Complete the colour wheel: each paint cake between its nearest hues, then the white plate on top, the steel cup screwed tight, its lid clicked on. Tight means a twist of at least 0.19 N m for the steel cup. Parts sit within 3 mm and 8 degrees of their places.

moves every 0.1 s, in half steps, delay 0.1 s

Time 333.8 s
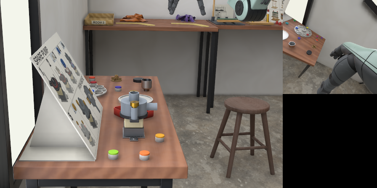C516 R555545721500600500401500511115t519487648i527625649m505626650r484626645e607535654

hold
B505500500
B516500500
B530500500
B540500500
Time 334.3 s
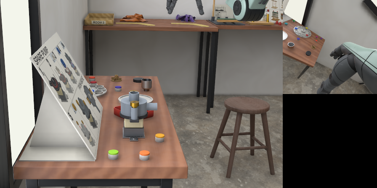C516 R550544721499600500401499511115t519487648i527625649m505626650r484626645e600535654

B544500500
B541500500
B531500500
B517500500
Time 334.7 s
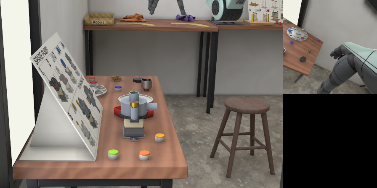C516 R530545723501600500401501511115t519487648i527625649m505626650r484626645e583534656

hold
hold
hold
hold
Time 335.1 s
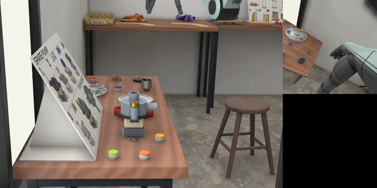C516 R531545723500600500401500511115t519487648i527625649m505626650r484626645e582534656

hold
hold
hold
hold
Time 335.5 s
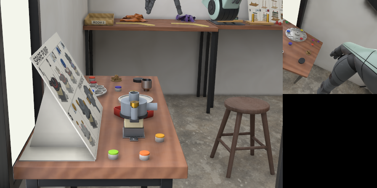C516 R530545723500600500401500511115t519487648i527625649m505626650r484626645e582535656

R500504500
R498516501e500516500
R499532498e500534500
R500544500e499544498
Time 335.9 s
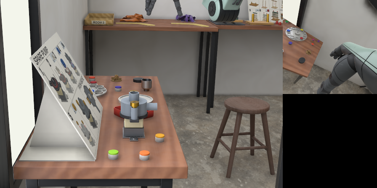C516 R530549723500600500401500511115t519487648i527625649m505626650r484626645e582538656

R500550500e501544497
R500548500e501544497
R500544500e501542497
R500538500e500540500
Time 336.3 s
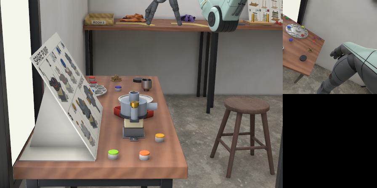C516 R530559723500600500401500511115t519487648i527625649m505626650r484626645e582548656

R500536500e500540500
R500538500e500540500
R500538500e500540500
R500530500e499538504
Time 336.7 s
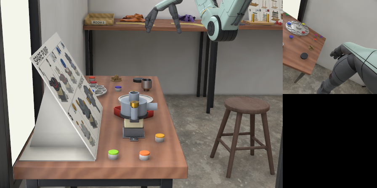C516 R530568723500600500401500511115t519487648i527625649m505626650r484626645e582557656

R500514500e498524505
hold
hold
hold
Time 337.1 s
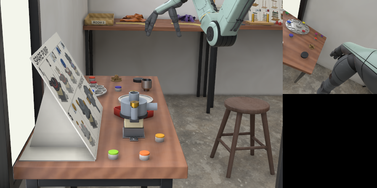C516 R530570723500600500401500511115t519487648i527625649m505626650r484626645e582559657

hold
hold
Ri499500500m500496500
Ri497500500m500472496r500482501
Ri494500500m501440475r500449490
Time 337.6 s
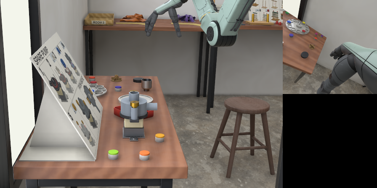C516 R530570723500600500401500511114t519487648i526625649m505617649r484622646e582559657

Ri494500499m502439453r502427457
Rm502462450r503445438
Rm502486470r503477448
Rr501497475
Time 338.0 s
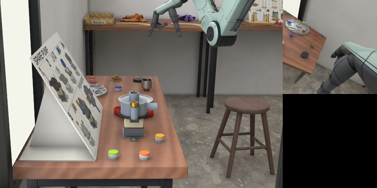C516 R530570723500600500401500511081t520487647i520620650m507555596r486548587e582560657

Rm500498493
R499500498t500501500i499500500m500499495r500500498
R490508484t500504501i499497500
R477518466500502500500t500507501i499494500
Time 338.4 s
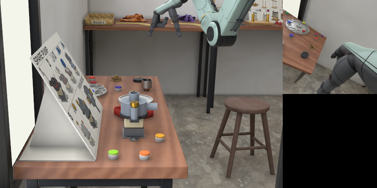C516 R529570722500600500401500511078t520489648i520619650m508553590r487548580e582560655

R460528444t500510501i500491500
R450536429500504500500t500511500i500491499
R446540422500504500500t500511500i500490500
R445542420500504500500t500510500i500490500
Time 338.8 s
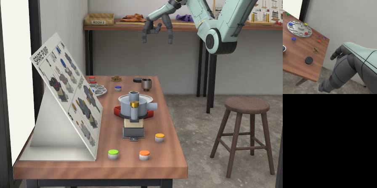C516 R519578708500600500401500513058t520502649i519607650m508552590r487548580e579567643

R443542419500506500500t500510500i500490500
R443542419500506500500t500511500i500489500
R443542419501504502500t500511500i500489500
R443542419499506503500t500510500i500494500
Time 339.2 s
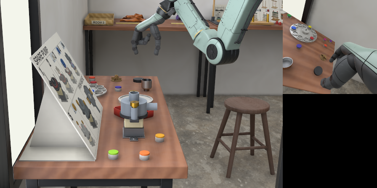C516 R506587690501600500402501517039t520515649i519593650m508552590r487548580e579573629

R443542419499506503500t500510500i500495500
R444542418500504500500t499500500i500496500
R444542418500504500500t500508499i501486498m500500497r500500498
R443542419501506502500t500501500i500498500m500500499r499500500
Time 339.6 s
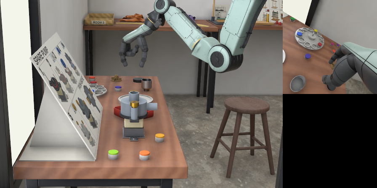C516 R494596672501600500402501521028t519522649i520585650m508552589r487548579e579576617

R447542426t500504500m500500501r500500501
R455540436499502503500m500500502r500500501
R468538452498502501500
R478534468
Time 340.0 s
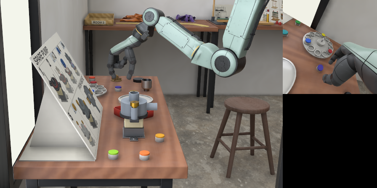C516 R484605658501600500403501524025t519525649i520586650m508552590r486548580e580578611

R487522483
R496508495501500502500
R502502499
R502500499
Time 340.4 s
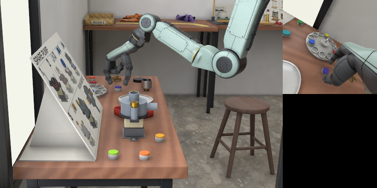C516 R482608656500600500403500524025t519525649i520587650m508552590r486548580e581578609

R500500500t500502500i500498500
R500512500t500505500i500495500
R502524499t500508500i500492500
R503526501t500510500i501490500
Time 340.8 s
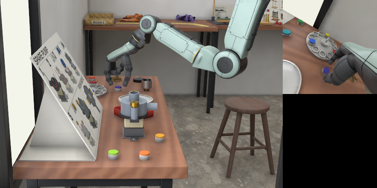C516 R482611656500600500403500524018t519530649i520582650m508552590r486548580e582578609

R501518502t500504500i501494500
R500508500t500504500i501495500
Rt500501499i500497499
Rt501506498i501493498m500500497r500500498
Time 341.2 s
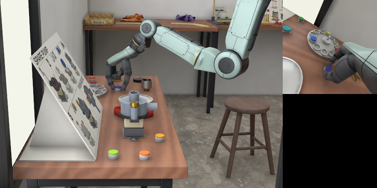C516 R482613656500600500403500524010t519534649i521576650m508552590r486548580e582578608

Rt501511497i501489497m500499496r500500496
Rt501513497i501488497
Ri502488497m500500496r500500496
R500498500m500500496r500500497
R497482497m500500496r500500497
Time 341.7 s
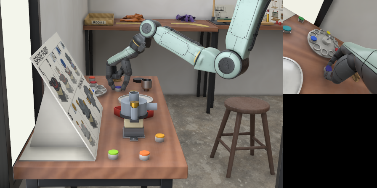C516 R482613656500600500403500524009t519535648i521575650m508552585r487549575e583578608

R490460491m500500496r500501497
R469456473
R447466449m500500496r500501497
R437482438
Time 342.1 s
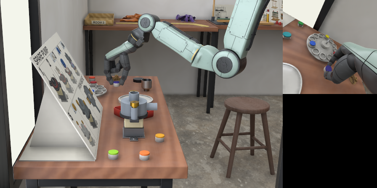C516 R478606652500600500403500524009t519535648i521575650m508552580r486549571e577577609

R437496440t502512497m500501497r500501497
R451510454
R467520469
R484516485m500501499r500501499
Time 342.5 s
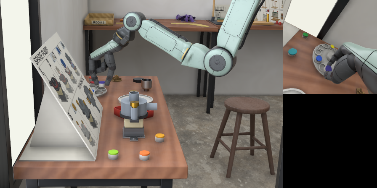C516 R465606640501600500403501524009t520535648i521575650m508553577r486551568e571576608

hold
R499500498
hold
R500500500
R501502502
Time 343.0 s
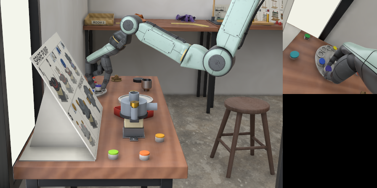C516 R464608639500600500403500524010t520535648i521575650m508554576r486551567e571576608

R499504503
R498506501
R500506500
R500508500
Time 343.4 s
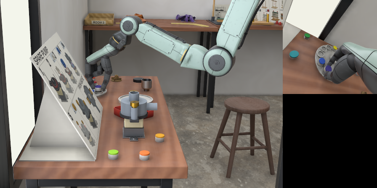C516 R464609639500600500403500524010t520535648i521575650m508554576r486551567e572576608

R500508500
R500506500
R500506500
R500506500
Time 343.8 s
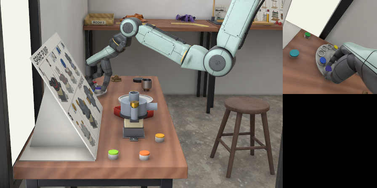C516 R464610639500600500403500524010t520535648i521575650m508554576r486551567e572576608

hold
hold
R500500500t502511497i501490497
R500498500t501504499i501496499
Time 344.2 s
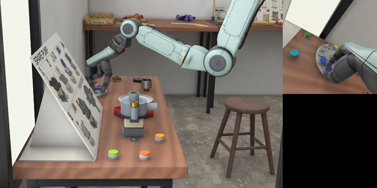C516 R464611639500600500403500524010t520535648i521575650m508554576r486551567e572576608

Rt500499500i500501500
hold
Rt500499500
R500498500t500499500i500501500
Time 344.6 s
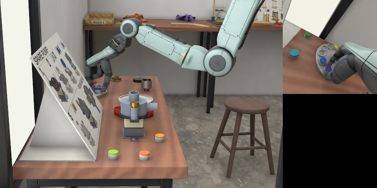C516 R464611639500600500403500524012t520534648i521577650m508554576r486551567e572576608

R500494500t500498500i500502500
R501488497t500494500i499508500m500500502r500499502
R503472490t500491500i499509500m500499507r500499506
R506458476t500494500r500497508
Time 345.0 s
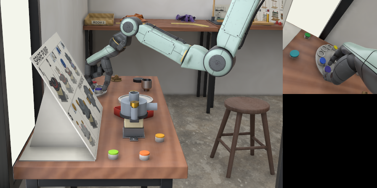C516 R464607638500600500403500524021t520528649i521583650m508553579r486550570e572576608

R511452449500502500500m500500507r500498508
R519452425i499501499m500500507r500499506
R522454409
R520458403499502498500i499500500r500500502
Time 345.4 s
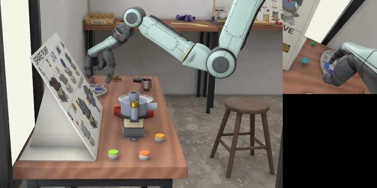C516 R468597623499600500403499525025t520525648i520587650m508553588r487549579e574577603

R517464400m500500502
R516468398499502498500
R511474396
R508480393498502501500
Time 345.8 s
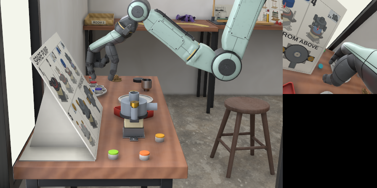C516 R471589601500600501404499527025t520525648i519587650m508552589r487548579e575577597

R503484392
R501488393
R499492392499500498500
R501494391
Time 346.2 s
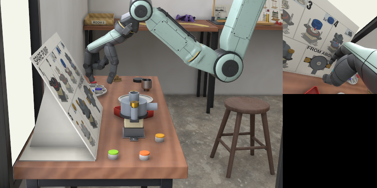C516 R471587578499600500404499528025t520525648i519587650m508553589r487548579e572576590

R501496391
R503500392
R508504393
R512508393
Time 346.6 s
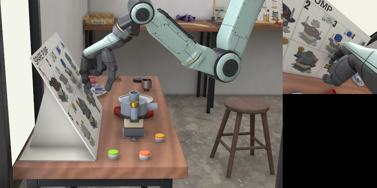C516 R472587551500600501404499528025t520525648i519587650m508553589r487548579e568574582

R522516396
R527522400
R537528403
R543534408498496501500
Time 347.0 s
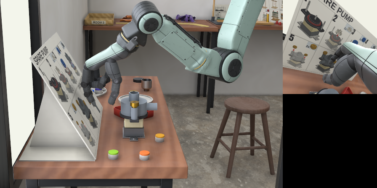C516 R477591531500600501404500528025t520525648i519587650m508553589r487548579e569573573

R551538413
R558538419499496498500
R564538425
R568538430498498501500
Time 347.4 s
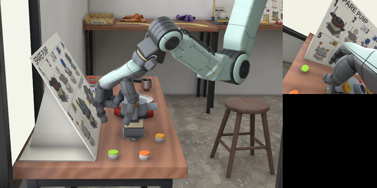C516 R490600513500600501403500526025t520525648i519587650m508553589r487548579e574573569

R566534437498498501500
R564530447
R551524460499498498500
R536520472
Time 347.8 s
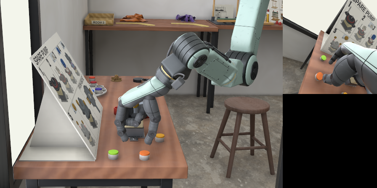C516 R503607501499600501403499525025t520525648i519587650m508553589r487548579e580574566

R520510484
hold
R501500502
hold
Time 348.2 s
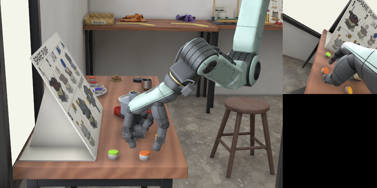C516 R506608499500600500403500524025t520525648i519587650m508553589r487548579e580574566

R500502500t500501500i500497500
R499514498t500505500i501494500
R499528498t500508500i501491500
R500526500t500510500i501494500
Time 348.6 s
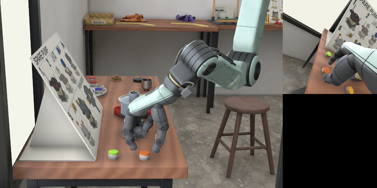C516 R506611499500600500403500524018t520530648i520581650m508553590r487548579e581574566

R500516500t500509500i501494500
Rt500503500i501495500
R501502502t500498500i500498500
Rt500503499i500495498m500500499r500500499
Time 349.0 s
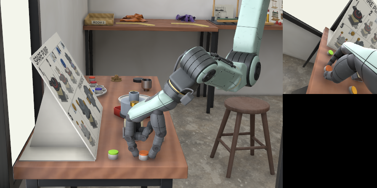C516 R506613499500600500403500524011t520534649i521577651m508553590r487548579e581574567

Rt501509497i501491497m500499496r500500497
Rt501513497i501489497r500500496
Rm500500496
R498496501t501512497i502489497m500500496r500500497
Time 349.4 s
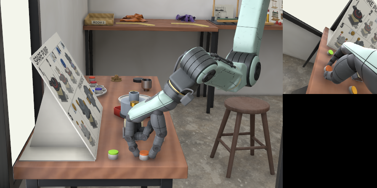C516 R506613499500600500403500524008t520536648i521575650m508552586r487548576e581574567

R489480506m500500496r500500497
R477462513500502500500m500500496r500500497
R455456529500506500500m500500496r500501497
R436458547502510499500
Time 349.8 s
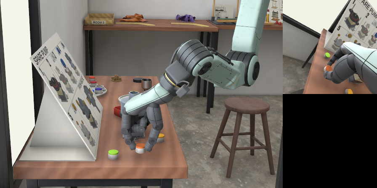C516 R499606504500600500404500527008t520536648i521576650m509552580r487549571e578573566

R430462564504512499500m500500496r500501497
R431464572502512499500
R438466580502514499500m500501498r500501497
R444468585503514501500
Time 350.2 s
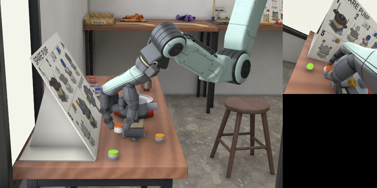C516 R486599518501600501406501535009t520536648i521576650m509553577r486550569e571572568

R449470589501514502500
R453472592500514500500m500501499r500501499
R458472594502512499500
R462470595503512501500
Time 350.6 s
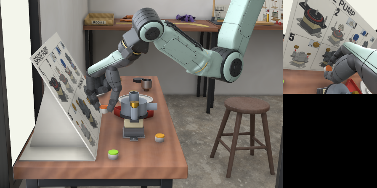C516 R475592538501600501410501544009t520536648i521576650m509554576r486551567e567572573

R467472597503514501500
R473474600503514501500
R477474600503512501500
R480476601502512499500
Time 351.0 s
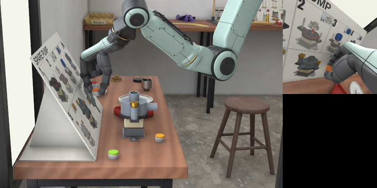C516 R469586560501600502415500553009t520536648i521576650m509554576r486551567e563572579

R480476603500512500500
R480478603500512500500
R480480603502512499500
R478484604503512501500
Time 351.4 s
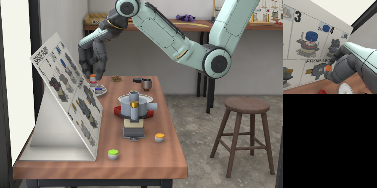C516 R465581583502600501420501560009t520536648i521576650m509554576r486551567e560572586

R474490603501510502500
R466494600501510502500
R459502598503510501500
R453512594502508499500
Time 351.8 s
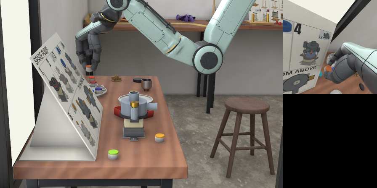C516 R458580605501600501425500566009t520536648i521576650m509554576r486551567e555570594

R448520589501506502500
R447524588501506502500
R451528588501506502500
R455534591t502511497
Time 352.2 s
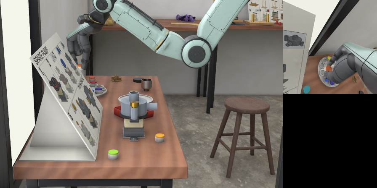C516 R447585625502600501428501570009t520536648i521576650m509554576r486551567e548566601

R462538593499504504500
R471538594
R479544593501502502500
R484548589501502502500
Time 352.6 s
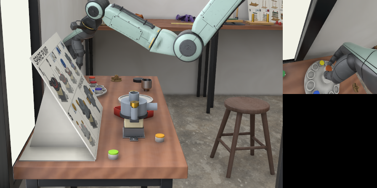C516 R440594646501600500430501571009t520536648i521576650m509554576r486551567e544563610

R489552581501502504500
R494552566
R496546548
R499536532
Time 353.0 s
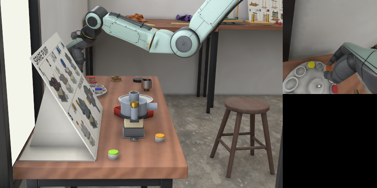C516 R439605662501600500430501572009t520536648i521576650m509554576r486551567e543561616

R499522515
hold
hold
hold
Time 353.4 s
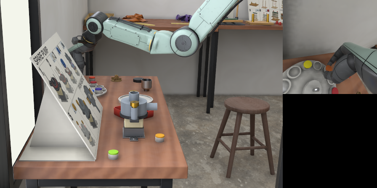C516 R439608664500600500430500572009t520536648i521576650m509554576r486551567e544561617

hold
R500500500
hold
R500504500
R500506500
R500508500
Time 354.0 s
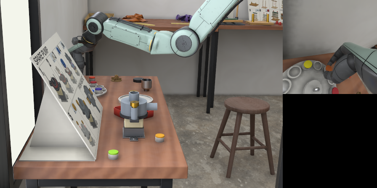C516 R439608664500600500430500572009t520536648i521576650m509554576r486551567e544561617

R500508500
R500508500
R500508500
R500508500
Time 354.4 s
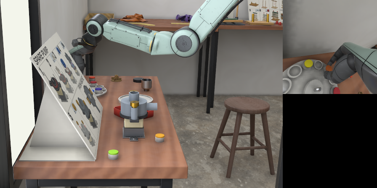C516 R439610664500600500430500572009t520536648i521576650m509554576r486551567e544562617

hold
R500502500
hold
hold
